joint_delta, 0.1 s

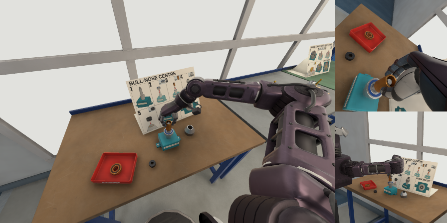R joints 106 64 -106 115 111 -52 -27, 439 -155 152, 0 0 -100, 34 94 0, 20, tips 13 22 105, 20 54 105, 5 55 105, -8 35 47, -18 35 43. Torso joints 619. Base. Camera 129 -32 526, 69 -26 -67, -36 -93 0

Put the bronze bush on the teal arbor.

R508498463502497529490485t501515496i499494498m500492497r500500500l500500500 T499 B500500500
